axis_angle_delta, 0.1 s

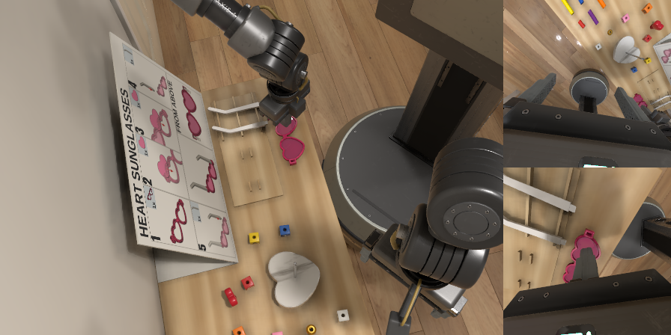R 344 -232 800, 0 0 -100, -100 2 0, 0. L 545 157 1048, 0 0 -100, 0 -100 0, 110. Base. Camera 744 122 1762, -25 -32 -91, -66 75 -8

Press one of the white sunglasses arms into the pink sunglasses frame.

right position: 0.0 0.0 0.1; rotation: -0.42 -0.87 -0.25 0.1
left position: 0.0 0.0 0.0
base: 0.0 0.0 0.0
